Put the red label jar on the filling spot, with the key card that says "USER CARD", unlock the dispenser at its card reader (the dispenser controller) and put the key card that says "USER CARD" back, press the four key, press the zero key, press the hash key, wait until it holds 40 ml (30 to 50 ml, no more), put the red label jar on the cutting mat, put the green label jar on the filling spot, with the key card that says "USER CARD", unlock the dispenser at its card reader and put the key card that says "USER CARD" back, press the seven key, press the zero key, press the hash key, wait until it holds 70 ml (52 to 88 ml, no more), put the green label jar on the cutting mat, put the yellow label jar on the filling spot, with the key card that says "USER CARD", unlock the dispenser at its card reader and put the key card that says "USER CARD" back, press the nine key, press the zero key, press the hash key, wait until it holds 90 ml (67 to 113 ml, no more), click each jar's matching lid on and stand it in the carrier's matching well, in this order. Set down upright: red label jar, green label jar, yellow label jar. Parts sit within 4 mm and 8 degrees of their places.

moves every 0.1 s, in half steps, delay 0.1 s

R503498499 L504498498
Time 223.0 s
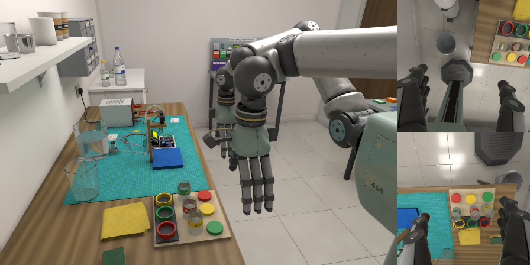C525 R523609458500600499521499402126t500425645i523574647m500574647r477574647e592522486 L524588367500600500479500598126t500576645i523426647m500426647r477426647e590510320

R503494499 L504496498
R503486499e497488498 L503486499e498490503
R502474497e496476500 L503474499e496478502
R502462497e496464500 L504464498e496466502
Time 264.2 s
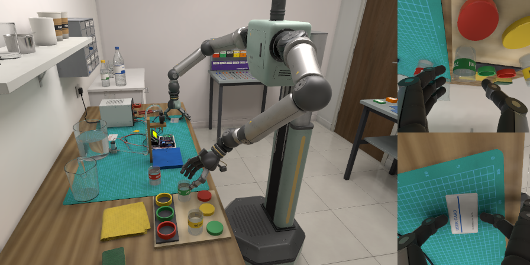C525 R461677676500600500600500504055t500463633i523603629m500536635r477603629e519558689 L493656465431570482525500403067t500543645i523458647m500458646r477458646e580555427

R504516500t500505496m500494496 L488538497t500495500i500505500m500505500r500505500
R504516500m500493496 L491524499t500491500i500509500m500509500r500509500
Rm500494498 L495510501t500489500i500511500m500511500r500511500
Rm500495500 Lt500488500i500512500m500512500r500512500
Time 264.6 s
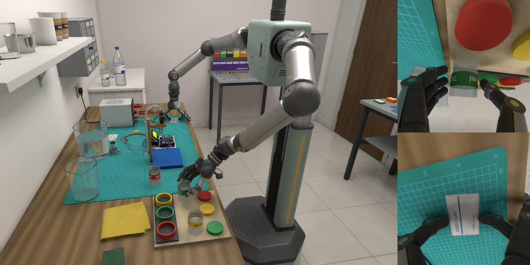C525 R460678675499600500600501504047t500467629i523603629m500531630r477603629e519559689 L490664464432570482526500403056t500538645i523464647m500464646r477464647e574559429

Rt500502501m500496501 Lt500497500i500502500m500501500r500501500
Rt500500503i500499501m500497500r500499501 Lt500494498i500501499m500503499r500501499
Rt500504502i500496503m500494498r500494505 Lt500490497i500501499m500505498r500502499
Rt500507501i500493506m500490497 Li500503499r500504499
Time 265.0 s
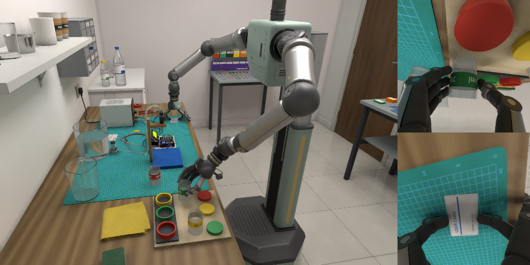C525 R461678675499600500600501504046t500466629i523602630m500530630r477601630e519559689 L490664464432571482526500403047t500532645i523471646m500467646r477469646e574560429

Rt500506501i500494505r500494505 Lt500490498i500504500m500510499r500506500
Rt500507499i500494505m500489497r500494505 L501496503
Ri500494505r500494505 Li500503500r500506499
Ri500494505r500494505 Lt500490498
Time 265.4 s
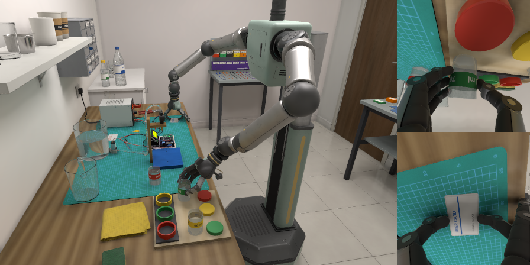C525 R461678675499600500600501504046t500466630i523597634m500530630r477597634e519559689 L490664464432571482526500403046t500532644i523473646m500467647r477470647e574560429

Ri500493505r500494505
Ri500493505r500493505
R503504502 L500494504
R503496502 L499486509
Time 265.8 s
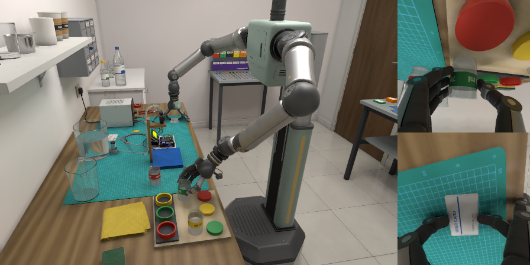C525 R461678675500600500600500504046t500466630i523594636m500530630r477595636e518559689 L490664464432571482526500403046t500532644i523473646m500468647r477470646e574559429

R503480502 L497472521500502500500
R502460501r500494504 L491462539500504500500
R501450491499502502500i500497502 L486464561500506500500
R498450471500504500500 L482480582500510500500e456512516
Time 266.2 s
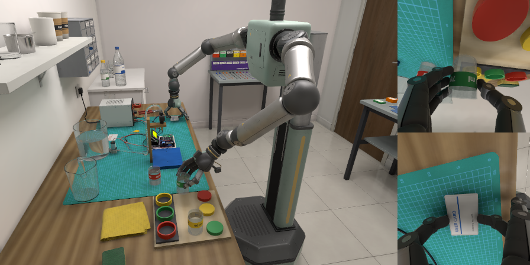C525 R461673676500600500600500504046t500466630i523589640m500530630r477589640e520557691 L488658471431571483524500403046t500532644i523473646m500468647r477470646e574558429

R497460450500506500500r500497502e487482495 L480492595500514500500e442520524
R492474433500508500500 L478498598500516500500e442524529
R492486426500510500500 L479500596500514500500e443528534
R494488423498510499500t500507497r500500499 L478500598502514501500e443530539
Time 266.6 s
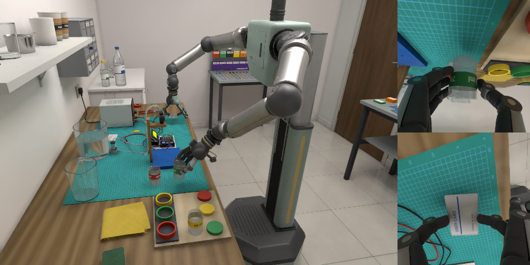C525 R460665662500600500600500498046t500466630i523588641m500530630r477586642e517553689 L482656494430571491513500401046t500532644i523473646m500468647r477470646e560564435

R496488424498510499500 L478498598502516501500e444528541
R494486423500510500500r500499500 L480498599500516500500e444528544
R492486422500510500500r500495502 L480498599500516500500e445526547
R493488424500510500500r500494503 L479500596500514500500
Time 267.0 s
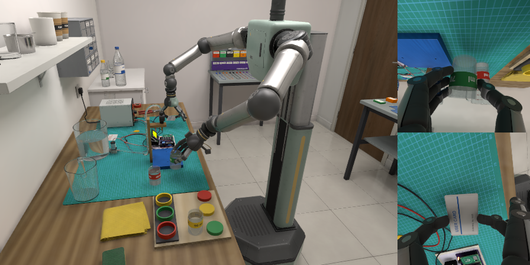C525 R458663646500600500600500490046t500466630i523588641m500530630r477584642e511555683 L477656515429571499501500400046t500532644i523473646m500468647r477470646e548569444

R494488434500510500500 L479498592500514500500
R498492455500506500500r500496502 L483498581500512500500
R501494475 L487498562500510500500
R502496489500502500500 L492498542
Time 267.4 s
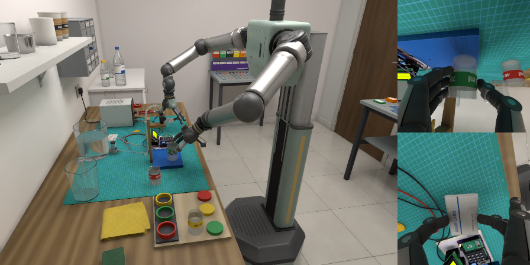C525 R457661636500600500599500485046t500466630i523588641m500530630r477579645e508556679 L473656531429571504493500400046t500532644i523473646m500468647r477470646e542574452

L497498521502504501500
hold
L503498499
hold
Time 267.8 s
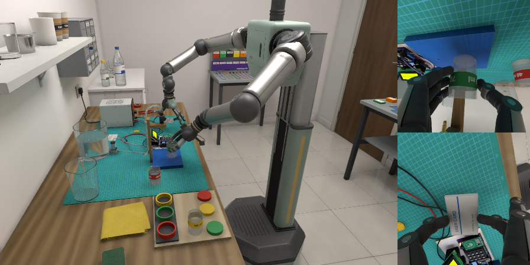C525 R457661635500600500599500484046t500466630i523588641m500530630r477578645e507556678 L472656536429571507491500400046t500532644i523473646m500468647r477470646e539576455

R503498499
hold
hold
L502500497
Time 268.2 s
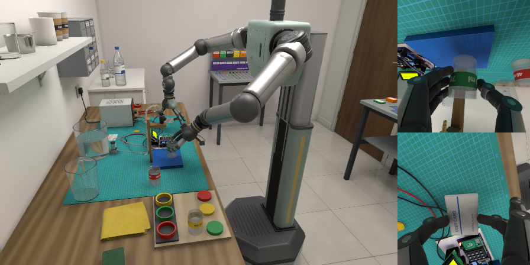C525 R457661635500600500599500484046t500466630i523588641m500530630r477578645e508556678 L472656536429570507491500400046t500532644i523473646m500468647r477470646e539576455

L503500495
hold
hold
hold
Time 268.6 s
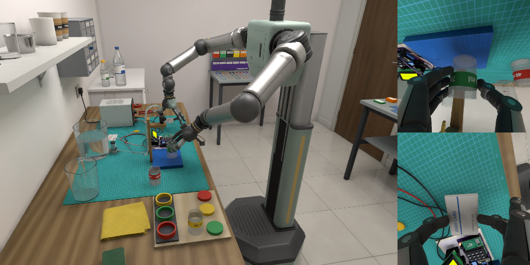C525 R457661635500600500599500484046t500466630i523588641m500530630r477578645e508556678 L472656535429570507491500400046t500532644i523473646m500468647r477470646e540575455

L494500506
L485504514501498498500
L469508526
Rt500508497m500490498 L457512538502500497500e475518543
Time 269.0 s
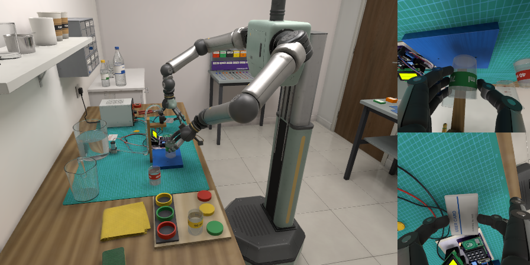C525 R457661635500600500599500484046t500466630i523588641m500530630r477578645e508556678 L469657537430571506492501400046t500532644i523473646m500468647r477470646e539577457

L458514536
L468514528502500497500
L482514515
L495514504t500493499m500508498r500504499
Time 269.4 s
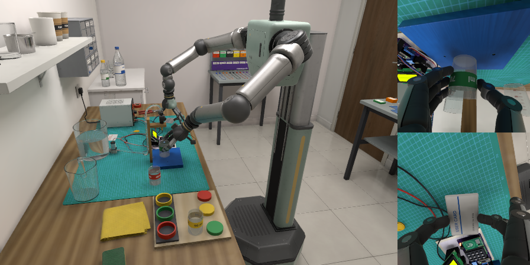C525 R457661635500600500599500484046t500467630i523588641m500530632r477578645e508556678 L460661544432573507492502400046t500532644i523473646m500468647r477470646e534581466

Lt500498500i500501500m500503500r500501500
L503502499t500501500i500499500m500499500r500499500
hold
Lt500501500i500498500m500499500r500499500
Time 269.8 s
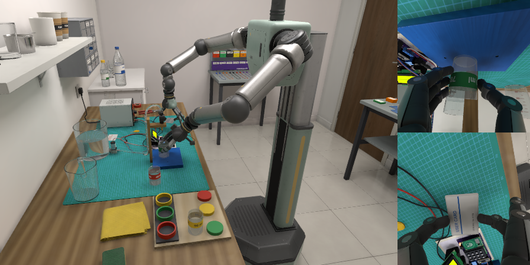C525 R457661635500600500599500484046t500467630i523588641m500530632r477578645e508556678 L460662545431572507491502400049t500534645i523473646m500466647r477469646e534581467

Li500498500m500499500r500499500
Lt500503500i500496500m500497500r500497500
Lt500504500m500496500r500497500
Lt500503500i500497500m500497500r500497500
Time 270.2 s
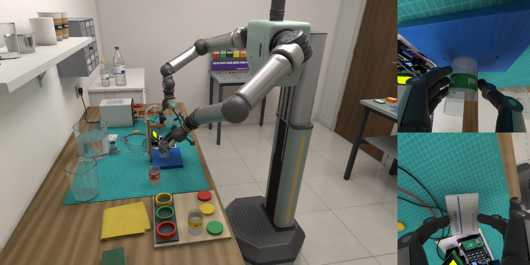C525 R457661635500600500599500485046t500467630i523588641m500530632r477578645e508556678 L460662545432573507491502400052t500535645i523470646m500465647r477467646e534581467

Li500496500m500499500
Li500496500m500501500
Lr500499500
hold
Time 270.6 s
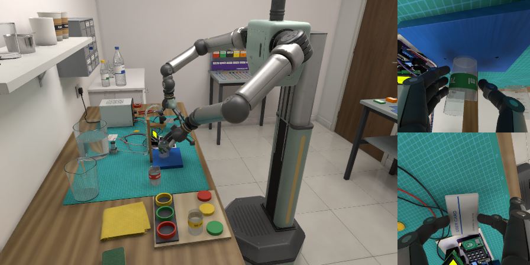C525 R457661635500600500599500484046t500467630i523588641m500530632r477578645e508556678 L460662545432573507491502400056t500537645i523466646m500464647r477465646e534581467

hold
L514496496t500504500i500496500m500497499r500496500
R502498497 L528492495499500502500t500507500i500492500m500494499r500493500
R502500489 L552484493t500507500m500494499r500493500
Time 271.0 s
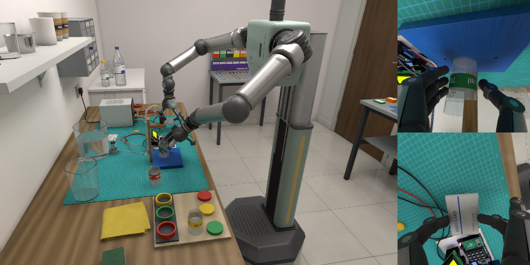C525 R457661635500600500599500484046t500467630i523588641m500530632r477578645e508556678 L462662544431572507491502400058t500538645i523464646m500463647r477463646e534581466

R500500477 L571476493498500503500m500495500r500495500
R498502455 L579476490
R496506435 L577478491498500503500e500476479
R493510420 L557482494
